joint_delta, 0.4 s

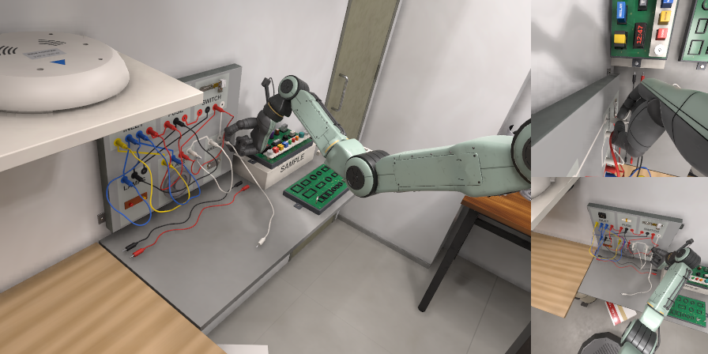R joints -17 46 62 30 -92 109, 746 365 175, 2 94 -34, 12 -34 -93, 0, tips 21 42 129, 25 66 131, 8 54 77, -14 51 69. Torso joints 732. Base. Camera -302 610 790, 78 -29 -55, -26 -96 13

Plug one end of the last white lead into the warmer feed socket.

R499509481499508496501t502509496i502491496m500500499r500501499 B500500500
